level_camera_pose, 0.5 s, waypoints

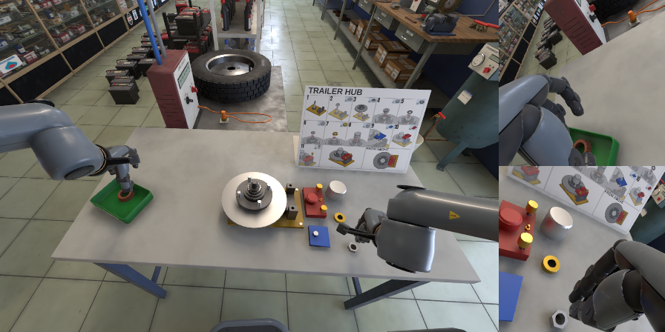R 295 538 223, 0 100 -1, 51 1 86, 0, tips 17 40 124, 24 53 125, 6 51 125, -13 40 66. L -320 443 350, 0 100 1, 29 1 -96, 29, tips 18 -16 108, 27 -78 109, 6 -44 75, -13 -40 66. Head -2 49. Camera 1480, 0 75 66, 100 0 0
R574634306500600499551501586000t500500500i500500500m500500500r500500500 L420611337500600501529501404029t500500500i500500500m500500500r500500500 E500500

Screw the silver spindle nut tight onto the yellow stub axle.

R575651305500600500532500595036t500480500i502521499m500522500 Lt500501500
